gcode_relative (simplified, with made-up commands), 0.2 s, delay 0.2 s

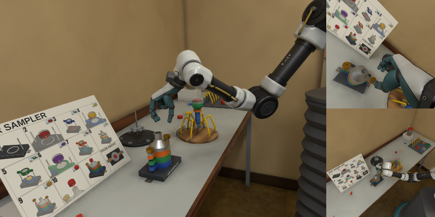R 498 -410 182, -1 0 -100, 63 -78 0, 36, tips 15 21 124, 24 72 125, 7 72 125, -10 40 66, -21 39 60. Base. Camera 796 371 461, -35 -90 -28, -92 38 -7

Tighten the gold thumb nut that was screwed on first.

G91 G1 X5.1 Y4.5 Z3.0 A-0.1 B-0.4 C8.6 S36.1
